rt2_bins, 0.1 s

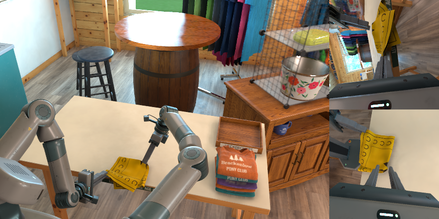R 704 -171 50, -23 35 -91, 97 0 -25, 36. L 578 -4 27, 92 -16 -37, -37 0 -93, 2. Base. Camera -330 -479 1045, 82 18 -55, 23 -97 2

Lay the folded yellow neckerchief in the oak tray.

0 128 120 137 134 123 127 179 131 129 139 129 140 129 255 128 128 128
